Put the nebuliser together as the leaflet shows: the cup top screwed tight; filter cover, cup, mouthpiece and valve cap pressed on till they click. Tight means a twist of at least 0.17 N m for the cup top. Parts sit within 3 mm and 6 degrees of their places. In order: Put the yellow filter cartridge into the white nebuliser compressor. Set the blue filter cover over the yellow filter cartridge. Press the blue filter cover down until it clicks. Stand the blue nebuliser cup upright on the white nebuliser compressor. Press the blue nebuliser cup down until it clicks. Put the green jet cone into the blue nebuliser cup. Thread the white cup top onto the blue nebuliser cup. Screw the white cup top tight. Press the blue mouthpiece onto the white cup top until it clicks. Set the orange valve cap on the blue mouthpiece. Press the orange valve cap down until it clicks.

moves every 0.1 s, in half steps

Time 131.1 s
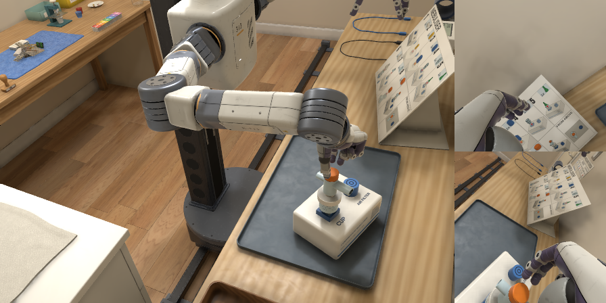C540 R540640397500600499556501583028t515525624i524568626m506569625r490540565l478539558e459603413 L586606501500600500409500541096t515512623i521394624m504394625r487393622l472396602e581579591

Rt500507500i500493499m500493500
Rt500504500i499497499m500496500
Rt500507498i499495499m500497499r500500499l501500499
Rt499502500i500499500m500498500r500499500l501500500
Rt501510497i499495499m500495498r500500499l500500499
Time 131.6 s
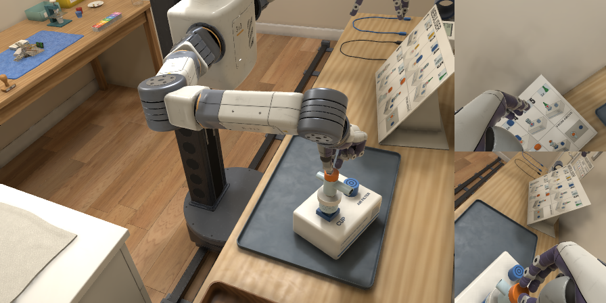C540 R540640397500600499556501583006t515537624i523557625m506559625r490540566l479539559e459603413 L586606501500600500409500541096t515512623i521394624m504394625r487393622l472396602e581579591

Rt500498501i500502501m500500501r500500501l500500501
R500504500502500500500
R500510498
R500518498m500501500
R500524500
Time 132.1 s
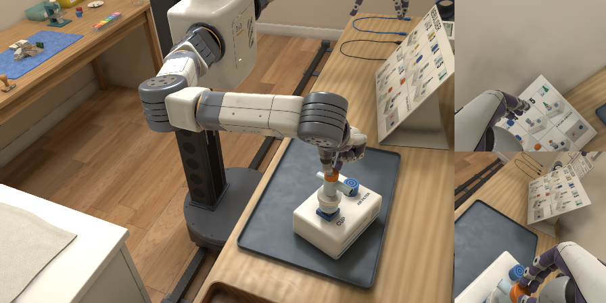C540 R540641397500600500556500583008t515536624i523559626m506558625r490540566l479539560e459604412 L586606501500600500409500541096t515512623i521394624m504394625r487393622l472396602e581579591

R500532500
R498538496i501501500
R499540494i501503501m500502501
R499540492i501505501
R499534492
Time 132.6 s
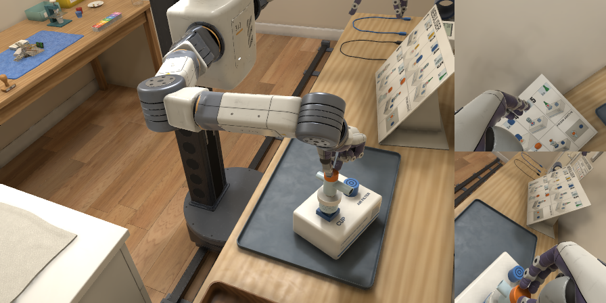C540 R540642398502600500556499583008t515533625i523555624m506557624r490540566l479539560e459605412 L585605502500600499409500541096t515512623i521394624m504394625r487393622l472396602e581579591

R499524492i502506502m500503502
R499514492t500503499i502507502m500504502
R499506492
R499504494i502507503
Rt501500500m501503502
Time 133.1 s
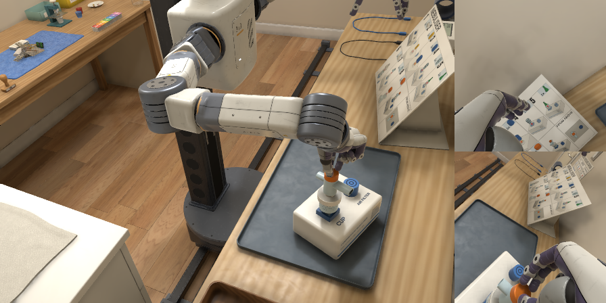C540 R540642397500600500556500583010t515536624i525562626m506559625r490540566l479539560e459605412 L586606502500600500409500541096t515512623i521394624m504394625r487393622l472396602e581579591

R500504498t500499501i499498500
Ri499496499m501502502
hold
R498504500t500494500i499504499m500507501
R498494498t500482499i499516499m500522500
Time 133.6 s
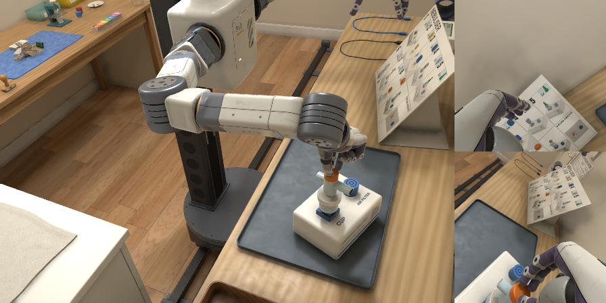C540 R540641397500600500556500583011t515534625i524560626m507560625r490540566l479539560e459605412 L586606501500600500409500541096t515512623i521394624m504394625r487393622l472396602e581579591

R496482496t500475500i500524500m500533499
R485460489i500519500m499528498
R470446479m499508499e494482503
R453444466m500496500e488482505
R443452459m500493501
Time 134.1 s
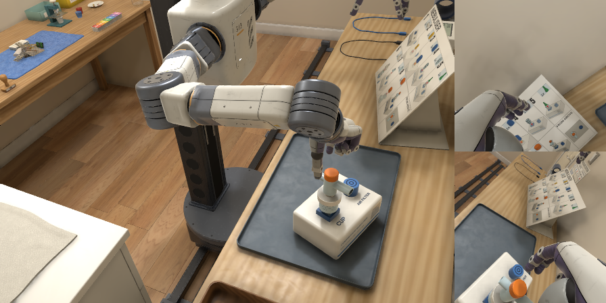C540 R535632394500600500556500583062t515509625i524584625m506589625r490540566l479539560e458602413 L586606501500600500409500541096t515512623i521394624m504394625r487393622l472396602e581579591

R443462459
R451468464
R464476473
R477484482
R489492493
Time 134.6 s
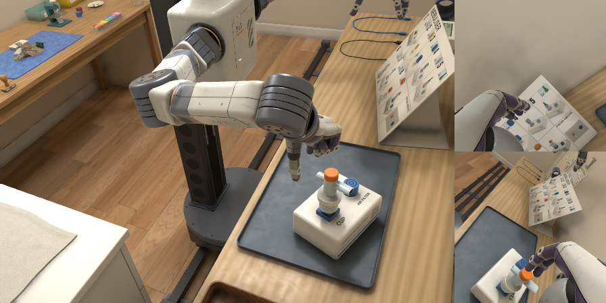C540 R524625386500600500556500583061t515509625i524584625m506585625r490540566l479539560e456601413 L586606501500600500409500541096t515512623i521394624m504394625r487393622l472396602e581579591

hold
R500500500
hold
hold
hold
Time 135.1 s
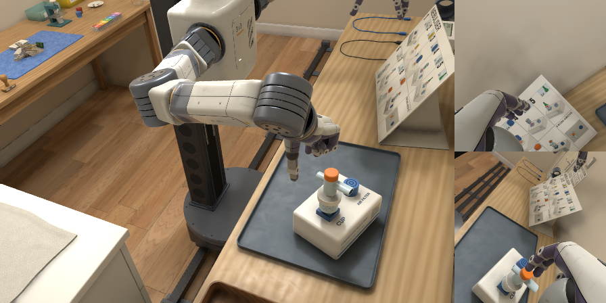C540 R523624385500600500556500583061t515509625i524584625m506585625r490540566l479539560e456601413 L586606501500600500409500541096t515512623i521394624m504394625r487393622l472396602e581579591

hold
hold
hold
hold
hold
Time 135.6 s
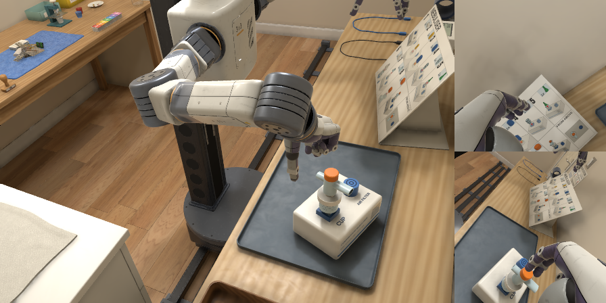C540 R523625385500600500556500583061t515509625i524584625m506585625r490540566l479539560e456601413 L586606501500600500409500541096t515512623i521394624m504394625r487393622l472396602e581579591

done
